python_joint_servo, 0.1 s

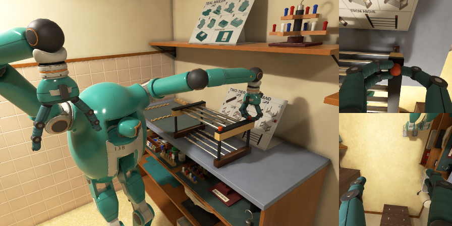R joints -10 146 39 83 -39 98 114, 400 -309 1252, 0 0 -100, -1 100 0, 126, tips 0 -75 146, 12 74 147, -12 74 147. L joints 118 26 115 73 69 85 -82, 467 544 1041, -2 2 -100, 98 -19 -2, 10, tips 0 16 129, 12 -11 130, -12 -11 130. Torso joints 470. Base. Camera 941 -449 1485, -69 63 -36, 68 73 -4
right.servo_j([-0.176, 2.547, 0.689, 1.440, -0.687, 1.716, 1.984])
right.gripper.move(0.126)
right.move_thumb(0.000, -0.075, 0.146)
right.move_index(0.012, 0.074, 0.147)
right.move_middle(-0.012, 0.074, 0.147)
left.servo_j([2.061, 0.458, 2.004, 1.266, 1.200, 1.492, -1.430])
left.gripper.move(0.010)
left.move_thumb(0.000, 0.016, 0.129)
left.move_index(0.012, -0.011, 0.130)
left.move_middle(-0.012, -0.011, 0.130)
torso.move(0.470)
base.move(0.000, 0.000, 0.000)

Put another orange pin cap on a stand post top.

right.servo_j([-0.175, 2.548, 0.689, 1.439, -0.686, 1.717, 1.984])
left.servo_j([2.060, 0.458, 2.006, 1.267, 1.202, 1.490, -1.432])
left.gripper.move(0.000)
left.move_thumb(0.000, 0.015, 0.129)
left.move_index(0.012, -0.009, 0.130)
left.move_middle(-0.012, -0.009, 0.130)
